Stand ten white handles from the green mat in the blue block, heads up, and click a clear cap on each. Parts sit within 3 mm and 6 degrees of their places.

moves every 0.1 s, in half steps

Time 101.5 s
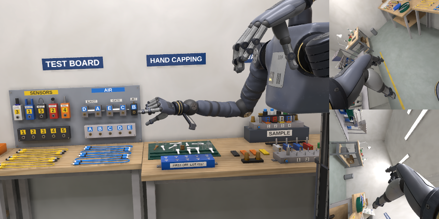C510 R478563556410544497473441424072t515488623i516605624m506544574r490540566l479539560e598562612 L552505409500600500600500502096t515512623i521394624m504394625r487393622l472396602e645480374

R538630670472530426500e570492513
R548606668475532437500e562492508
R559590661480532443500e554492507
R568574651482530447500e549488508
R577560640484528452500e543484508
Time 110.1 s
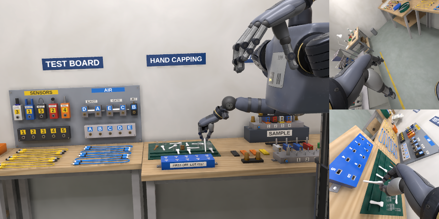C510 R548601618495597525401491515000t515538624i516557625m507545563r490543556l478542551e653559590 L552505409500600500600500502096t515512623i521394624m504394625r487393622l472396602e645481374

R497480439536488492500
R496486444538490493500
R497492448538490493500
R498494453538490493500e499510470
R498496459538490493500e499504486
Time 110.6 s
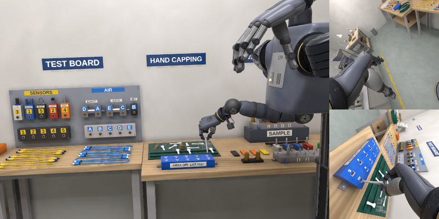C510 R548597604497583556400495503000t515538624i516557625m507545563r490543556l478542550e652565578 L552505408500600500600500502096t515512623i521394624m504394625r487393622l472396602e645480374

R499500467538490493500e498502496
R500504476532490493500e497500503
R499510486520494496500e499498507
R501514496e500498503
R500510500
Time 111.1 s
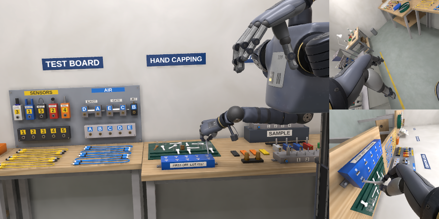C510 R547598599497568573400500496000t515538624i516557625m507545563r490543556l478542550e652565577 L552505409500600500600500502096t515512623i521394624m504394625r487393622l472396602e645480374

R500504500500500500500
hold
hold
hold
Re495490540
Re485480579
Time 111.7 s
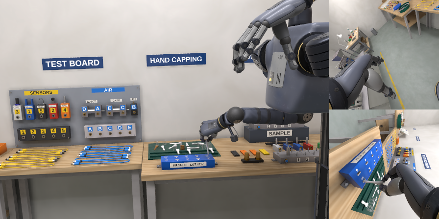C510 R547598599497568573400500496000t515538624i516557625m507545563r490543556l478542550e652565580 L552505408500600500600500502096t515512623i521394624m504394625r487393622l472396602e645480374

Re476472595
Re470470593
Re463468589
Re457466584
Re452464580
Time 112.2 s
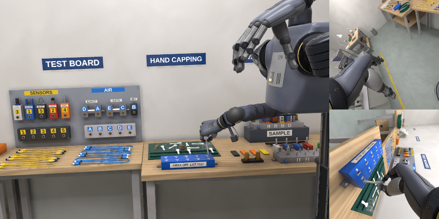C510 R547598599497568573400500496000t515538624i516557625m507545563r490543556l478542550e643556604 L552505409500600500600500502096t515512623i521394624m504394625r487393622l472396602e645480374

Re446464575
Re443462570
Re439460561
Re437462554
Re438464547
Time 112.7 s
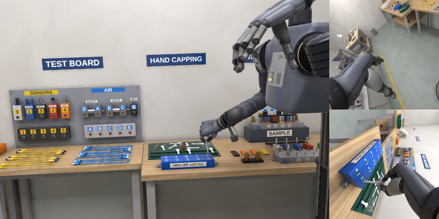C510 R547598599497568573400500496000t515538624i516557625m507545563r490543556l478542550e628546622 L552505409500600500600500502096t515512623i521394624m504394625r487393622l472396602e645480374

Re439464540
R500500500e442466534
Re444468528
Re448472524
R500498500500498500500e455470519
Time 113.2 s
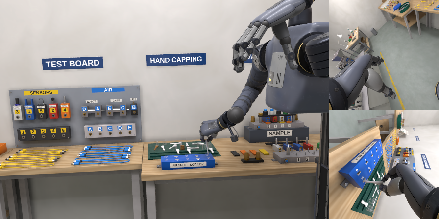C510 R547598599496568573400499496000t515538624i516557625m507545563r490543556l478542550e613538630 L552505409500600500600500502096t515512623i521394624m504394625r487393622l472396602e645480374

R502496501499486502500e472454523
R502494501499472502500
R504496501497466503500
R506496500497464503500t502511496
R504496501497464503500
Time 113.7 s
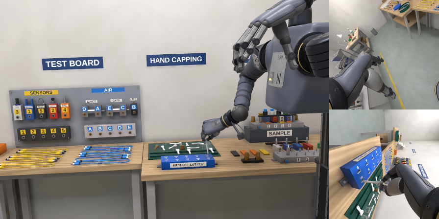C510 R547597599478569569404497473000t515538624i516557625m507545563r490543556l478542550e608522637 L552505409500600500600500502096t515512623i521394624m504394625r487393622l472396602e645480374

R504496501497464503500
R503498503497466503500
R503498503499466504500
R505500504499466504500
R505498504497464503500
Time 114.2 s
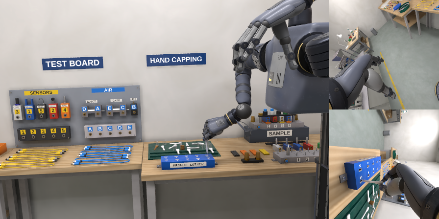C510 R547597599455568558417494444000t516538624i516557625m507545563r490543556l478542550e603506640 L552505409500600500600500502096t515512623i521394624m504394625r487393622l472396602e645480374

R505500504497464503500
R502500504497466503500
R503500505497466503500
R503500505497464503500
R503500505499464504500
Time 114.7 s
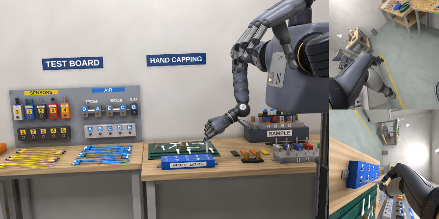C510 R548596600438568538440490421000t516538624i516557625m507545563r490543556l478542550e598494639 L552505409500600500600500502096t515512623i521394624m504394625r487393622l472396602e645480374

R502500507499466504500
R500500506497466503500
R502500504497464503500
R502500504499464504500
R502502507499464504500
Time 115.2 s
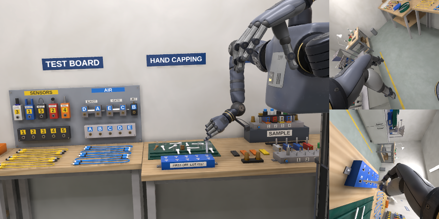C510 R548596600426566515469487406000t516538624i516557625m507545563r490543556l478542550e595490638 L552505409500600500600500502096t515512623i521394624m504394625r487393622l472396602e645480374

R500502506497464503500
R500502506497466503500
R500504506497466503500
R500506506499468504500
R499504504499478502500
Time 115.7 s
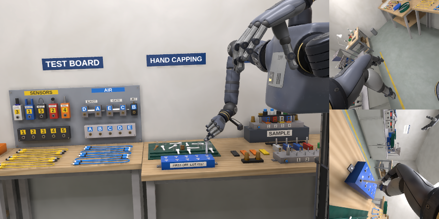C510 R548597601423564490500485401000t516538624i516557625m507545563r490543556l478542550e594491638 L552505409500600500600500502096t515512623i521394624m504394625r487393622l472396602e645480374

R499502502
hold
hold
R500500500502502501500
R501504498504504501500
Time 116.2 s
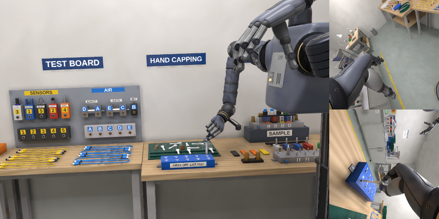C510 R548598601424563488504485401000t516538624i516557625m507545563r490543556l478542550e594491638 L552505409500600500600500502096t515512623i521394624m504394625r487393622l472396602e645480374

R501508496504506501500
R500508497
R500510500
R500512500
R500512500
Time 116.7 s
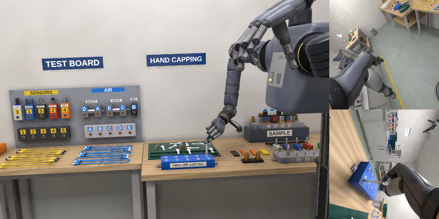C510 R548600601423563491501487401000t516538624i516557625m507545563r490543556l478542550e595494639 L552505409500600500600500502096t515512623i521394624m504394625r487393622l472396602e645480374

R500510500
R500512500
R500512500
R500512500
R500512500
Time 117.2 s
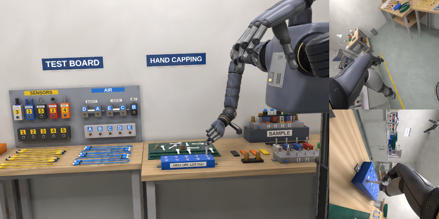C510 R548603601423563491501487401000t516538624i516557625m507545563r490543556l478542550e598497639 L552505409500600500600500502096t515512623i521394624m504394625r487393622l472396602e645480374

R500512500
R500510500
R500510500
R500510500
hold
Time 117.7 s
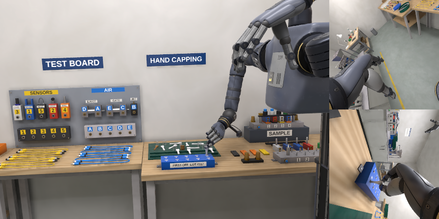C510 R548606601423563491501487401000t516538624i516557625m507545563r490543556l478542550e600501640 L552505409500600500600500502096t515512623i521394624m504394625r487393622l472396602e645480374

hold
hold
Rt501506498i501494498
Rt500501500i500499500
Rt500499500i500501500
Rt500497500i500503500
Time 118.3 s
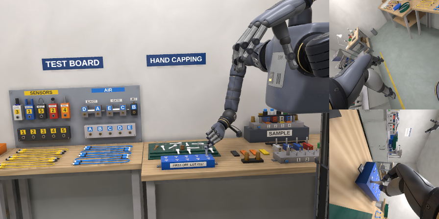C510 R548606601423563491501487401000t515537624i516559626m507545563r490543556l478542550e600501640 L552505409500600500600500502096t515512623i521394624m504394625r487393622l472396602e645480374

Rt500496500i499504500
Rt500492500i499507500m500500502r500499502l500499501
Rt500491500i499507500m500498504r500498504l500499503
Rm500499508r500496505l501498506
Rt500496500i500503500m500500505r500498506l500499504
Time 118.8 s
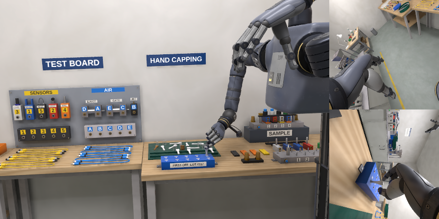C510 R548606601423563491501487401013t515527624i515567625m507543569r490540560l478540555e600501640 L552505409500600500600500502096t515512623i521394624m504394625r487393622l472396602e645480374

Rm500500503r500500504
Rm500500502r500500502l500500502
Rr500500502
Rm500500502r500500502
Rm499500502r500500502l501500502
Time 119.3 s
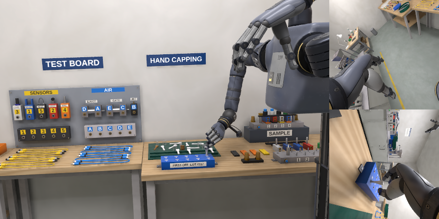C510 R548606601423563491501487401014t515526624i515568625m507544572r490540564l478540557e600501640 L552505409500600500600500502096t515512623i521394624m504394625r487393622l472396602e645480374

Rm499500502r500500502
Rm500500502
Rm500500502l500499501
hold
R500492500t500502500i500498500
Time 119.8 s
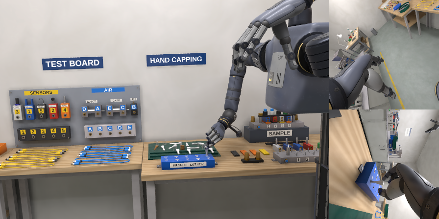C510 R548606601423563491501487401014t515526624i515568625m506543574r490540566l479539559e600501640 L552505409500600500600500502096t515512623i521394624m504394625r487393622l472396602e645480374

R501474498t500506499i500494499m500500499r500500499l500500499
R500466503500504500500t500501500i500499500m500501500r500501500l501500500
R495476509497514495500t500505499i500495499m500500499r500500499
R490490518494526492500t500499500i500501500m500500501r500500501l500500501
R488496526491532489500
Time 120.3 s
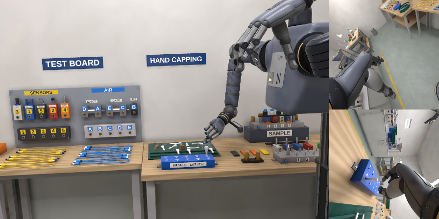C510 R547601604425566499488484402008t515530624i516564625m506543574r490540566l479539559e596494639 L552505408500600500600500502096t515512623i521394624m504394625r487393622l472396602e645480374

R487498534491534489500
R483500541489536488500
R479500546489538488500
R477502551491536489500
R477504554492536488500
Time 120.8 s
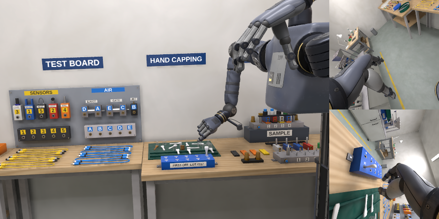C510 R542602616435575515455479413010t515529624i516565625m506543575r490540566l478539560e595492639 L552505409500600500600500502096t515512623i521394624m504394625r487393622l472396602e645480374

R473506559492536488500
R472506563489536488500
R472508566489536488500
R471508567492538488500
R471508567492538488500
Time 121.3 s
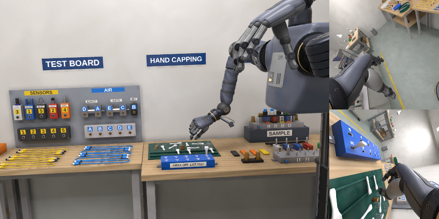C510 R535604634452583527426479436011t515529624i516565625m506543575r490540566l478539560e596492639 L552505409500600500600500502096t515512623i521394624m504394625r487393622l472396602e645480374

R471510567491536489500
R470510569491536489500
R470510569490536487500
R472512566490536487500
R474512564491536489500
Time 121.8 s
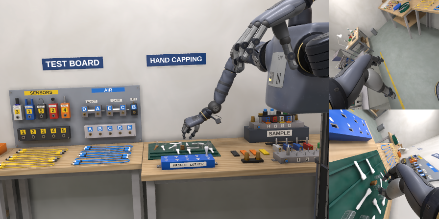C510 R528607652472591532408483465011t515529624i516565625m506543575r490540566l478539560e598496639 L552505409500600500600500502096t515512623i521394624m504394625r487393622l472396602e645480374

R473512562491536489500
R476510556494534489500
R482508540495526490500
R488506529495520493500
R491504526497518495500
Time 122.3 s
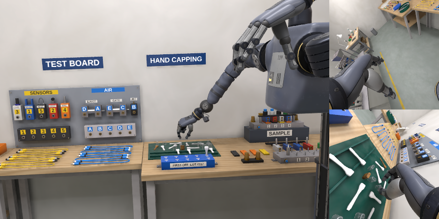C510 R524610664488594531401490491011t515529624i516565625m506543575r490540566l478539560e601504640 L552505409500600500600500502096t515512623i521394624m504394625r487393622l472396602e645480374

R492504525497518495500
R494504519495516496500
R494504513495512496500
R494504510498512496500
R492504512498512496500
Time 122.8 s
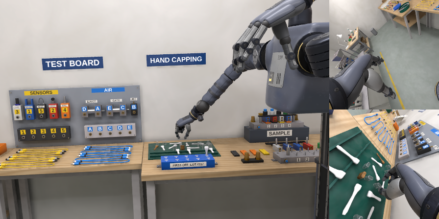C510 R522611668495596529400493504011t515529624i516565625m506543575r490540566l478539560e601508639 L552505409500600500600500502096t515512623i521394624m504394625r487393622l472396602e645480374

R494504513497512495500
R494504513497512495500
R494506516495518493500
R493510518494522492500
R492506512495516493500
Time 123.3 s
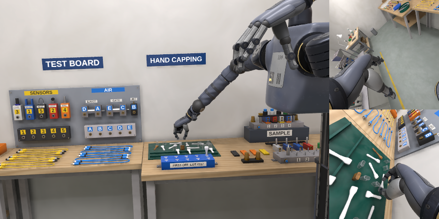C510 R521613672504597524402499519011t515529624i516565625m506543575r490540566l478539560e597510639 L552505409500600500600500502096t515512623i521394624m504394625r487393622l472396602e645480374

hold
R500500500
hold
R501502498
R498512499
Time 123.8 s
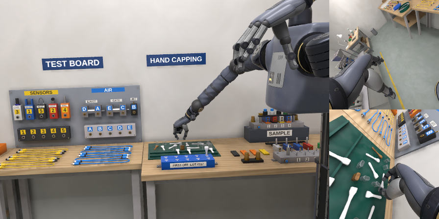C510 R521614672505597524402500520011t515529624i516565625m506543575r490540566l478539560e596511639 L552505409500600500600500502096t515512623i521394624m504394625r487393622l472396602e645480374

R498524499499502502500
R498528499
R500526500
R500518500
R502512501
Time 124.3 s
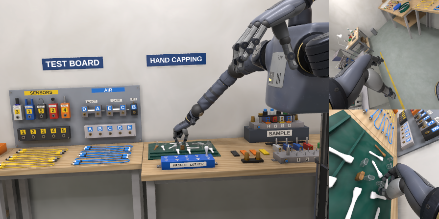C510 R520620672505597524402499521011t515529624i516565625m506543575r490540566l478539560e594516638 L552505409500600500600500502096t515512623i521394624m504394625r487393622l472396602e645480374

hold
R500502500
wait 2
Rt500502500i500498500
Rt500504500i500497500
Ri500497500
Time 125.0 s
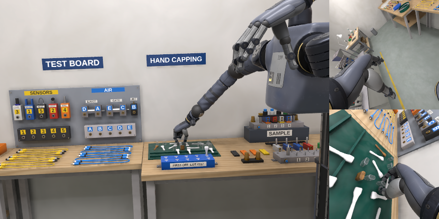C510 R520620672505597524402499521007t515531624i516563625m506543575r490540566l478539560e594516637 L552505409500600500600500502096t515512623i521394624m504394625r487393622l472396602e645480374

Rt500503500i500497500
Rt500503500i500496500
Rt500503500
Rt500503500i500496500
Rt500503500i501496500
Rt500501500i500498500
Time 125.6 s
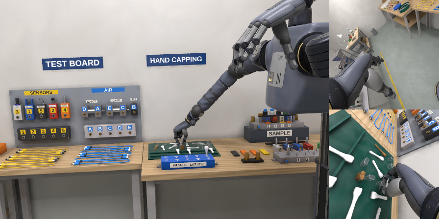C510 R520620672505597524402499521002t515535624i516559626m506543575r490540566l478539560e594516637 L552505409500600500600500502096t515512623i521394624m504394625r487393622l472396602e645480374

Rt500505498i501495498m500500498r500500498l501500498
R500498500t501507497i501493497m500500497r500500497
R500486500m500500497l501501497
R500472500t501508498i501492498m500500497r500500497l501500497
R503470490501488498500m500500497r500500497
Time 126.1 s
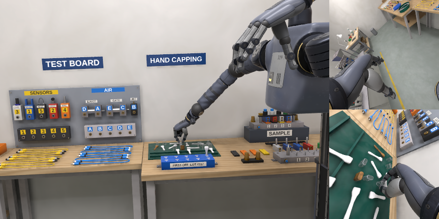C510 R520617672505597524402499521001t515535623i516558625m506544571r490540563l479539557e595514638 L552505409500600500600500502096t515512623i521394624m504394625r487393622l472396602e645480374

R507476480503476497500m500500497r500500497l500500498
R512480471504468495500m500500497r500500497l500500498
R514482465505464494500
R515484461504464495500m500500497r500500497l500501498
R517484456502464494500
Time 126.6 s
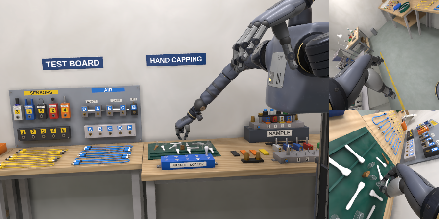C510 R523612664501596528400503494001t515535624i516558625m506544567r491540559l479539554e599507639 L552505409500600500600500502096t515512623i521394624m504394625r487393622l472396602e645480374

R519484453502464494500m500500497r500501498l500501498e519476503 Le500500500
R520484446502462494500e524478502
R525486437501460493500t501508498m500501497r499501499l500501499e526480501
R525478434501458493500e524472502
R526482430502458494500e523476501
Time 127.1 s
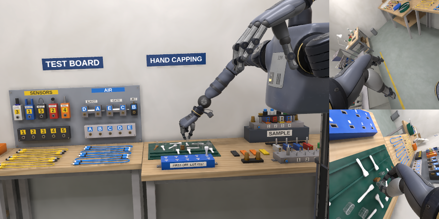C510 R529607650496595531408509461001t515535624i516558625m507545563r490541557l478541552e604500640 L552505409500600500600500502096t515512623i521394624m504394625r487393622l472396602e645481374

R526480427504460495500r500501499l500501499e523482501
R526482427504460495500
R527482426502462494500
R528482427504462493500r500502499
R527482428505460494500
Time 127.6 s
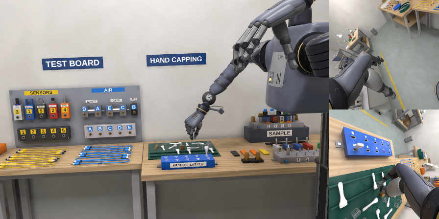C510 R536602631489594532429515432001t515535624i516558625m507545563r490542556l478542551e610495639 L552505409500600500600500502096t515512623i521394624m504394625r487393622l472396602e645481374

R527484428504460495500
R527484431502462494500
R525486434504462493500
R523488436504462493500
R522490440502462494500
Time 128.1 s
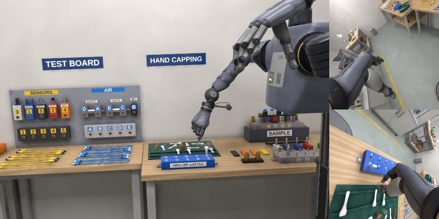C510 R543598613482593531458521412001t515535624i516558625m507545563r490543556l478542551e612492639 L552505409500600500600500502096t515512623i521394624m504394625r487393622l472396602e645481374

R520492446504462495500
R519494453504462495500
R517496459504460493500
R513496466504462493500
R511500472502466494500
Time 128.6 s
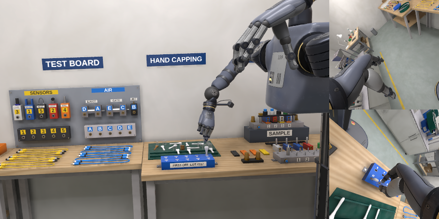C510 R547597601477593527493526404001t515535624i516558625m507545563r490543556l478542551e610494639 L552505409500600500600500502096t515512623i521394624m504394625r487393622l472396602e645481374

R507504482503476497500
R504512493
R501514498500498500500
hold
hold
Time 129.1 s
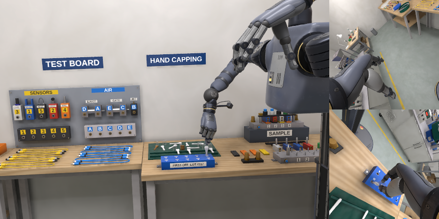C510 R548599599475593525504527404001t515535624i516558625m507545563r490543556l478542551e608496640 L552505409500600500600500502096t515512623i521394624m504394625r487393622l472396602e645481374

hold
R500502500
R500506500497500500500
R500508500
R500508500
R500508500500502500500
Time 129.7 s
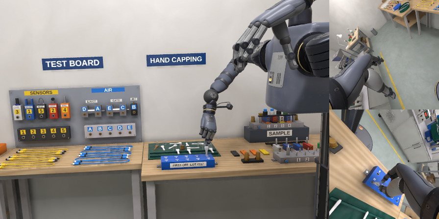C510 R548600599475594524504526404001t515535624i516558625m507545563r490543556l478542551e607496640 L552505409500600500600500502096t515512623i521394624m504394625r487393622l472396602e645481374

R500504503
R500502506493500499500
R502504510477500499500
R501506511464500498500
R497506513462500499500
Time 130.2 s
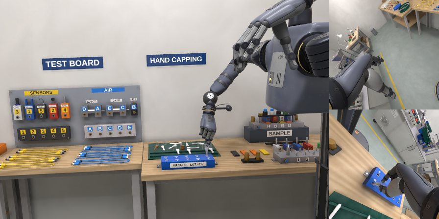C510 R548602600476597511503512401001t515535624i516558625m507545563r490543556l478542551e608496640 L552505408500600500600500502096t515512623i521394624m504394625r487393622l472396602e645481374

R496508507470500501500
R497510503486500501500
R500510500
R501510498
R501512498500500500500
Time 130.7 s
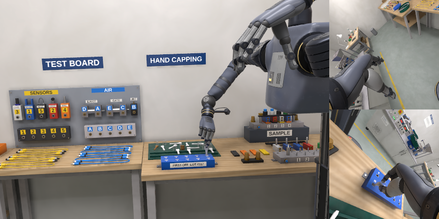C510 R548604601476597498503499400001t515535624i516558625m507545563r490543556l478542551e606499640 L552505409500600500600500502096t515512623i521394624m504394625r487393622l472396602e645481374

R500512500
R500512500
hold
hold
R500500500
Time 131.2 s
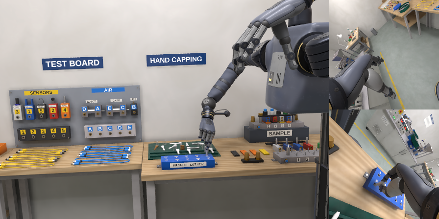C510 R548607600476597498503499400001t515535624i516558625m507545563r490543556l478542551e605500640 L552505409500600500600500502096t515512623i521394624m504394625r487393622l472396602e645481374

hold
Rt501507498i501493498
Rt500503499i500497499
Rt500499500i500501500
Rt500498500i500502500
